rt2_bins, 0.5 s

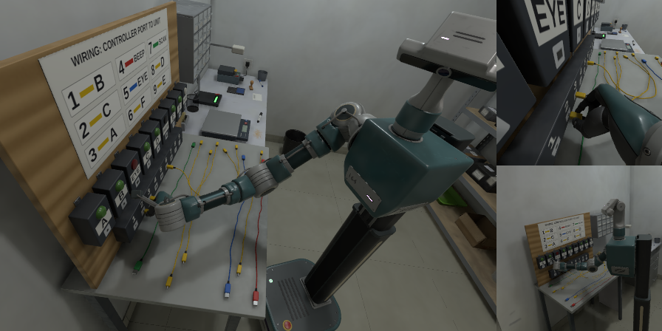R 684 -228 862, 52 -24 -82, -42 -91 0, 1, tips 14 36 123, 16 59 125, 6 45 63, -10 43 56, -22 41 51. Base. Camera 611 337 1562, -32 -69 -65, -94 30 15

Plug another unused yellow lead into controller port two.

0 130 128 127 128 128 128 255 128 128 128 128 128 128 128 128 128 128 128 128 128 128 128 128 128 128
